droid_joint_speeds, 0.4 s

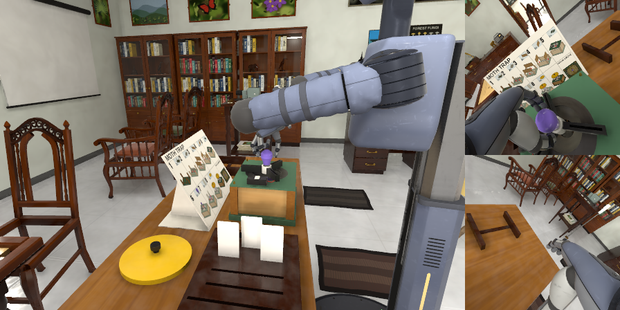R joints 114 87 -124 133 -132 86 -78, 420 -414 241, 4 3 -100, 62 -78 0, 96, tips 14 -27 114, 21 121 115, 4 122 115, -12 122 112, -28 115 94. L joints 75 0 -94 108 40 -107 113, 412 -97 193, 0 -1 -100, -98 -17 0, 51, tips 16 -14 125, 24 -79 126, 6 -80 126, -10 -41 66, -21 -40 59. Torso joints 739. Base. Camera 167 881 501, 35 -89 -30, -93 -36 -2

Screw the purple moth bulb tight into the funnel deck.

[-0.01, 0.00, -0.01, 0.00, -0.01, 0.00, 0.01, 0.00, 0.000, 0.000, 0.000, 0.000, 0.000, 0.000, 0.000, 0.000, 0.000, 0.000, 0.000, 0.000, 0.000, 0.000, 0.000, 0.40, -0.51, -0.28, -0.86, 1.27, -0.24, 1.78, 0.59, -0.003, -0.014, 0.000, 0.000, 0.015, 0.000, 0.000, 0.015, 0.000, 0.000, 0.000, 0.000, 0.000, 0.000, 0.000, 0.003, 0.000, 0.000, 0.000]
